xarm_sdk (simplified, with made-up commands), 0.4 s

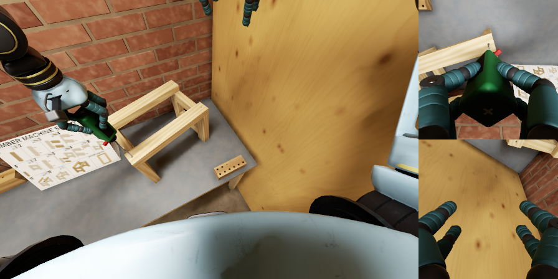R 516 -106 1476, 34 -28 -90, 64 77 1, 78, tips 19 -47 131, 19 47 131, -19 47 131, -19 -47 131. L 400 267 1283, 1 0 -100, -33 94 -1, 17, tips 19 17 129, 19 -17 129, -19 -17 129, -19 17 129. Base. Camera 122 -7 1596, 51 -7 -86, -13 -99 0
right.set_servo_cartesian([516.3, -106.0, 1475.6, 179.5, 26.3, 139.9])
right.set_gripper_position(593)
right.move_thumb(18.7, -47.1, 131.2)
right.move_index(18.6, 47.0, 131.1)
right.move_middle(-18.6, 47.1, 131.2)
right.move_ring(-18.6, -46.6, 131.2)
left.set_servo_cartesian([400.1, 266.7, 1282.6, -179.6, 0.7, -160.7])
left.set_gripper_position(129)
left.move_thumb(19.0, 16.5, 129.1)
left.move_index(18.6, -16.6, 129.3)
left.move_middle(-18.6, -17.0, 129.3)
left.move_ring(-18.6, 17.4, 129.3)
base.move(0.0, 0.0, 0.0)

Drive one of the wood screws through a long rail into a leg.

right.set_servo_cartesian([516.0, -105.9, 1475.6, 179.4, 26.3, 139.8])
right.set_gripper_position(589)
right.move_thumb(18.8, -46.9, 131.2)
right.move_index(18.6, 46.6, 131.1)
right.move_middle(-18.6, 46.9, 131.1)
right.move_ring(-18.6, -46.9, 131.2)
left.set_servo_cartesian([400.7, 267.4, 1261.6, -179.7, 0.7, -160.7])
left.set_gripper_position(15)
left.move_thumb(17.0, -17.7, 108.8)
left.move_index(20.6, 32.3, 81.3)
left.move_middle(-16.6, 31.9, 79.4)
left.move_ring(-16.6, -31.6, 79.3)
base.move(0.0, 0.1, 0.0)
